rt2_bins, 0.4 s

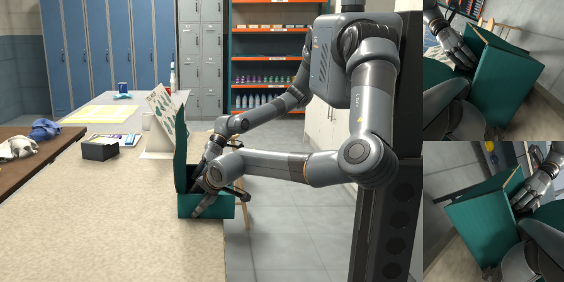R 482 -128 802, 54 0 -84, 1 100 1, 4, tips 18 36 122, 24 56 123, 6 56 123, -13 57 121. L 485 116 802, 52 -1 -85, 0 100 -1, 5, tips 18 -36 123, 24 -57 123, 6 -57 123, -13 -57 120. Base. Camera 408 1140 1325, 3 -96 -29, -100 -3 0

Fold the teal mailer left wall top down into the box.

0 175 128 140 126 128 130 254 128 123 131 128 130 129 128 129 128 128 128 128 174 128 140 130 128 130 255 128 128 128 128 128 128 128 128 128 128 128 128 128 128 128
